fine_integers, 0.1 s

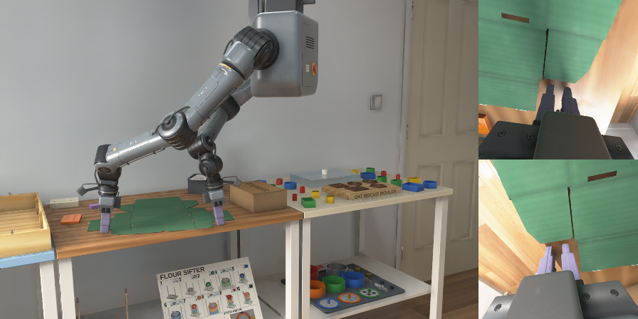R 215 114 14, -11 -8 -99, 55 -84 0, 16. L 556 336 18, 11 7 -99, -54 84 0, 16. Base. Camera -455 1664 515, 35 -92 -16, -94 -35 -2
21518,11391,1373,29666,8813,-1996,1560,55600,33613,1763,-8521,28908,567,1610,0,0,0

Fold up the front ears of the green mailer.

21517,11391,675,29669,8780,-2019,1564,55596,33612,862,-8570,28864,558,1610,12,-7,2
